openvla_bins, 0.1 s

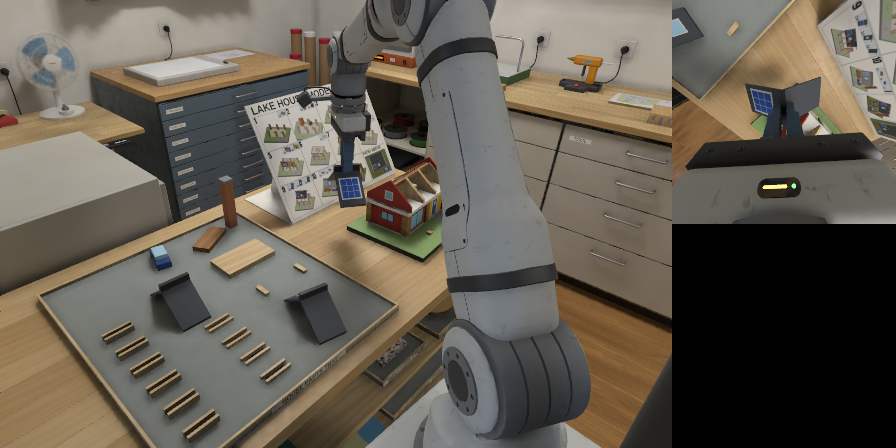R 23 -125 968, -1 85 52, -22 -51 83, 7. Base. Camera 585, 1 -85 -52

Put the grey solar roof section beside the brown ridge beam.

140 124 132 128 115 121 0 128 128 128
